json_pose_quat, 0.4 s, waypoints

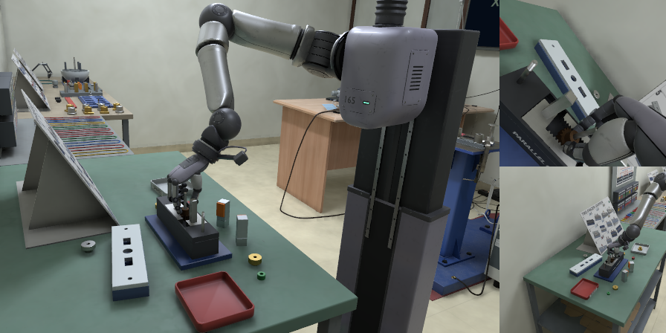R 478 -155 75, 0 0 -100, 99 -16 0, 6, tips 13 25 105, 13 51 106, 5 37 63, -8 34 56. Base. Camera 886 547 436, -61 -73 -31, -78 63 5
{"arm": {"position": [0.478, -0.155, 0.075], "rotation": [0.000, 0.762, 0.648, 0.001], "gripper": 0.006, "thumb": [0.013, 0.025, 0.105], "index": [0.013, 0.051, 0.106], "middle": [0.005, 0.037, 0.063], "ring": [-0.008, 0.034, 0.056]}, "base": [0.000, 0.000, 0.000]}

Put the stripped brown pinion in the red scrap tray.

{"arm": {"position": [0.478, -0.155, 0.082], "rotation": [0.000, 0.762, 0.648, 0.000], "gripper": 0.000, "thumb": [0.014, 0.037, 0.101], "index": [0.015, 0.038, 0.101], "middle": [0.005, 0.037, 0.058], "ring": [-0.008, 0.034, 0.052]}}
